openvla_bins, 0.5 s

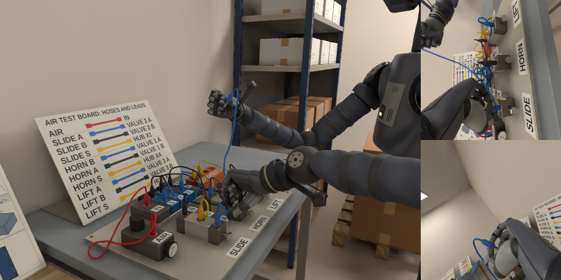R 48 -106 850, 15 19 -97, -89 -40 -22, 0, tips 17 35 106, 19 55 108, 6 45 63, -10 43 56, -22 42 51. L 28 166 694, -69 72 4, 26 30 -92, 0, tips 19 -40 101, 19 -55 103, 6 -43 70, -10 -40 62, -21 -39 57. Base. Camera 1251, 0 -97 -25

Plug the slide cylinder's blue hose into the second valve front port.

128 128 128 128 128 128 0 128 128 128 128 128 127 128 128 128 128 128 128 128 128 128 146 65 130 133 159 90 33 127 138 132 126 119 131 128 128 131 128 128 131 128 128 129 128 128 128
